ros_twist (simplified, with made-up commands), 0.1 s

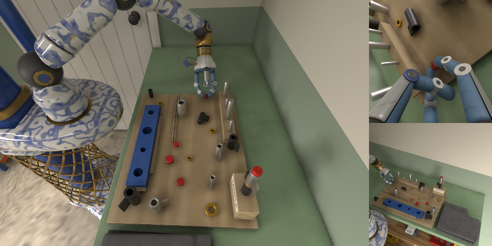R 575 123 896, 7 -70 -71, -7 71 -70, 23, tips 0 28 102, 12 9 149, -14 8 150. Base. Camera 532 -466 1402, -6 64 -76, 100 4 -4

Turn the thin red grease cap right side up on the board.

twist: {linear: {x: 0.001, y: 0.003, z: -0.004}, angular: {x: 0.12, y: 0.03, z: 0.00}}
gripper: {position: 0.008}
thumb: {thumb_x: 0.000, thumb_y: 0.000, thumb_z: 0.000}
index: {index_x: 0.000, index_y: 0.000, index_z: 0.000}
middle: {middle_x: 0.000, middle_y: 0.000, middle_z: 0.000}
cmd_vel: {linear: {x: 0.000, y: 0.000}, angular: {z: 0.00}}
